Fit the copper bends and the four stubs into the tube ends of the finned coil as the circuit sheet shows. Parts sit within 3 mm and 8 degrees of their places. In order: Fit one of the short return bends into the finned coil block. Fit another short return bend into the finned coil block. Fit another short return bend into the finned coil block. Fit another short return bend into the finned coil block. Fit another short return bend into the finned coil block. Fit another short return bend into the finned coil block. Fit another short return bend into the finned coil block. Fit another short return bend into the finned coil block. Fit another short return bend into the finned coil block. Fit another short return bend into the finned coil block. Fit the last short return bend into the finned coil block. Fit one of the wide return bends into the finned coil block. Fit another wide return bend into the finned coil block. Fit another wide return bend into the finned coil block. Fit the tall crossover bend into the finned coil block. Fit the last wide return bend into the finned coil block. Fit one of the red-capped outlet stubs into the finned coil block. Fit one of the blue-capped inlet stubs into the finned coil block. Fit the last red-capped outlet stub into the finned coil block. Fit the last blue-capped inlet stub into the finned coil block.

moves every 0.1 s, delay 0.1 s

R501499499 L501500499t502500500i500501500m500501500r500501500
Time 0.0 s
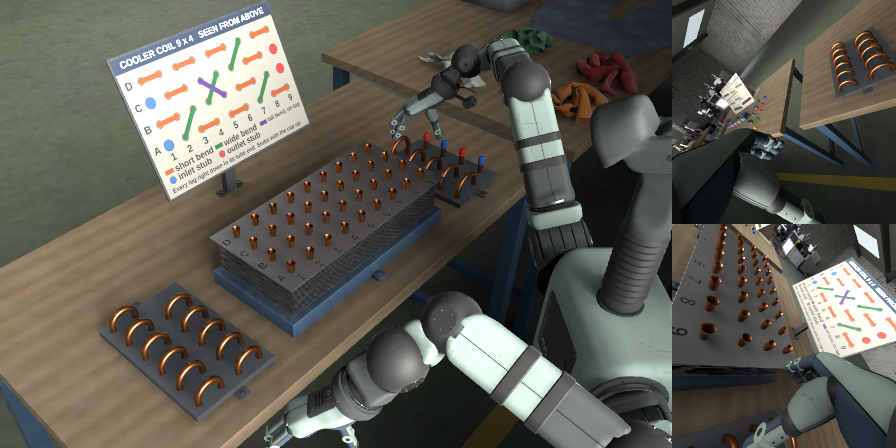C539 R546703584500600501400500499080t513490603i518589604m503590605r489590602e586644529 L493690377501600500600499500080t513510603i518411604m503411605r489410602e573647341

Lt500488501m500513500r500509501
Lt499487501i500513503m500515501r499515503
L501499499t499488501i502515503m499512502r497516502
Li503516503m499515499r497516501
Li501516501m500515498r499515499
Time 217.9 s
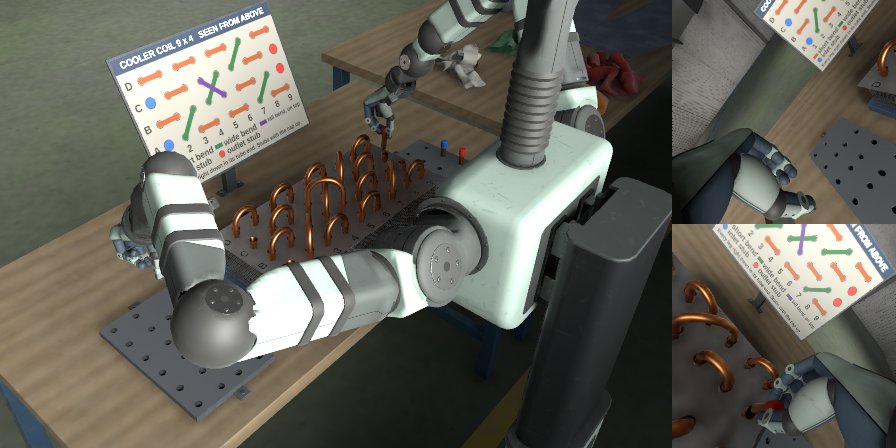C539 R524694574508599491426512566009t513513605i518534597m504535594r492528556e581591538 L425680450501600499574499433018t513496604i516465598m504465594r492473557e469631373

R503508501
R502507500499500499500
R502506500
R501506500
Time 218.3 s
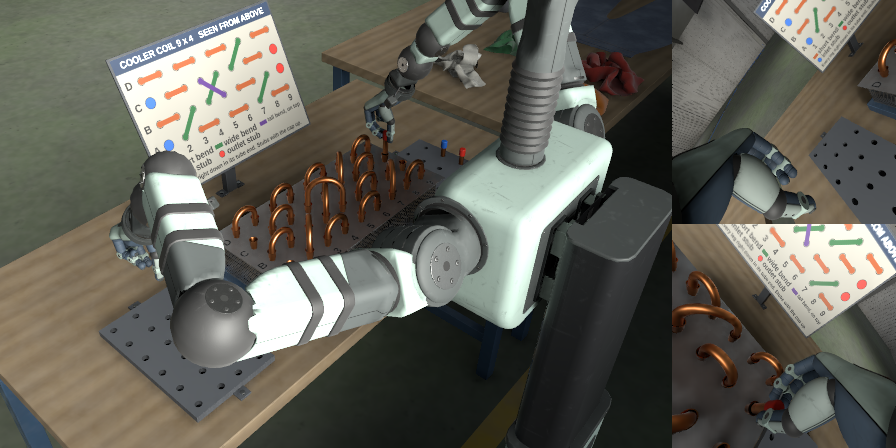C539 R524698575512599488426517565009t513513605i518534597m504535594r492528556e579593540 L425680450501600499574499433018t513496604i516465598m504465594r492473557e469631373

R501507500
R501507500
R501504500499500499500t498504500i500501500m500499500
R501501501498500498500t497506500
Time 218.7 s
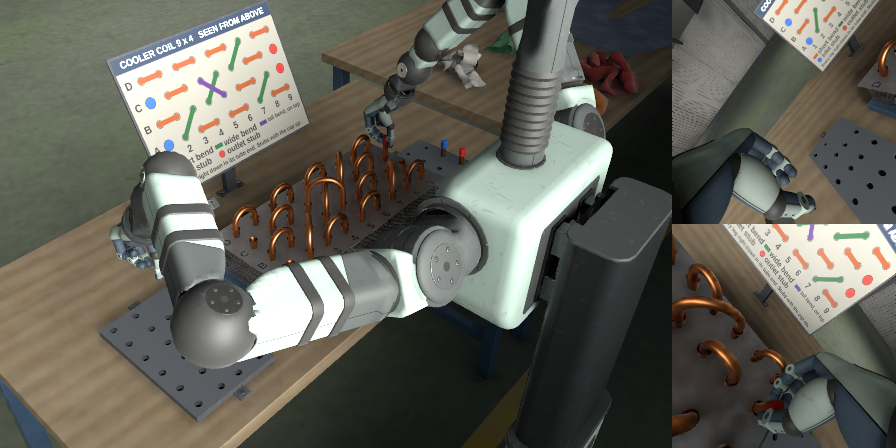C539 R524701575512599488426517565009t513513605i518534597m504535594r492528556e578595541 L425680450501600499574499433018t513496604i516465598m504465594r492473557e469631373

R501500500498500498500t496508500i500501500
R501500500t496510499i500500499m500499499
Rt497511499
Ri499498499
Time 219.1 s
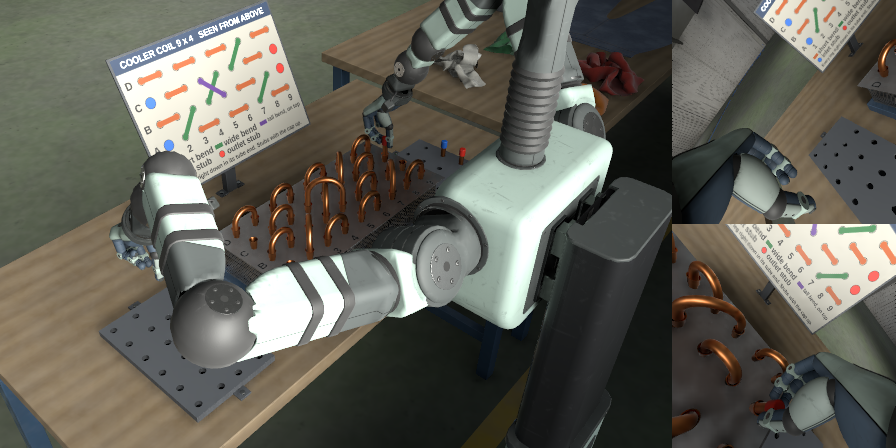C539 R524701575514598486426520565010t511514606i518536598m504537596r492528556e577595542 L425680450501600499574499433018t513496604i516465598m504465594r492473557e469631373

Rt496499499i499497499
Rt498492499m500495497
Rt502487499m500495496
Rt508487499m500496496
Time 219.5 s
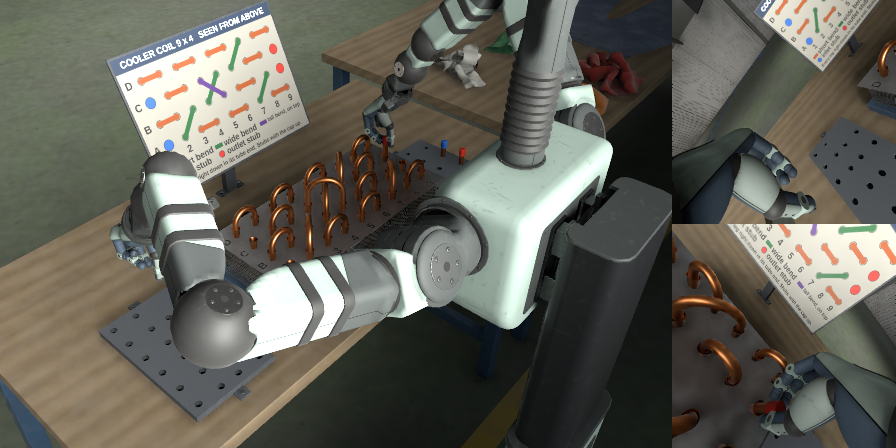C539 R524701575514598486426520565011t508511605i518534597m504536595r492528556e577595542 L425680450501600499574499433018t513496604i516465598m504465594r492473557e469631373

Rt508491499i500500501m500498498
Rt502494499i501501501m500501501
Rt498496499m500502502
Rt500498500
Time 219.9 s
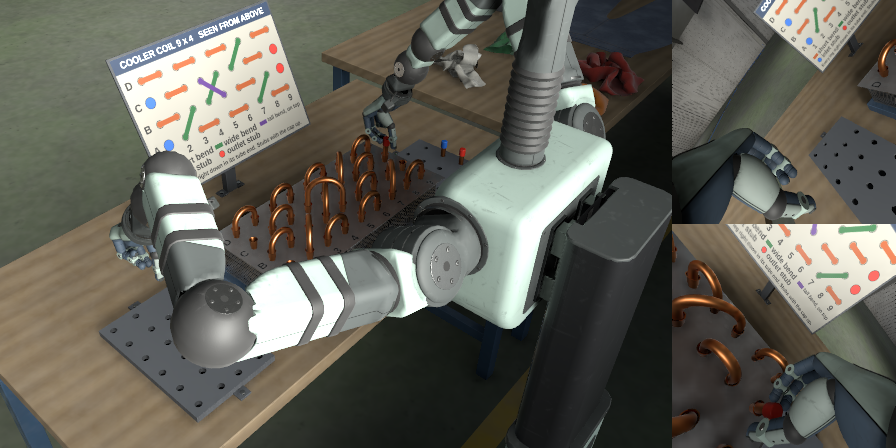C539 R524701575514598486426520565021t516499604i518533597m504532592r492528556e577595542 L425680450501600499574499433018t513496604i516465598m504465594r492473557e469631373

Rt502500500
Rm500501501
Rt500501501
Rt500502501
